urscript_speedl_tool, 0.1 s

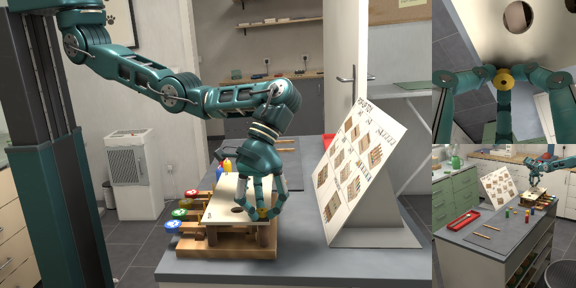R 63 356 685, 0 100 0, 86 0 51, 20, tips 0 -19 152, 16 9 152, -16 9 152. Base. Camera 466, -3 28 96, 100 10 0

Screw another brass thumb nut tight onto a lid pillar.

speedl(in_tool([0.002, -0.002, 0.003, 0.01, 0.00, -0.36]), a=5)
rq_move(221)
set_thumb([0.000, -0.025, 0.005])
set_index([0.031, 0.015, 0.011])
set_middle([-0.030, 0.015, 0.010])
set_base([0.000, 0.000, 0.00])
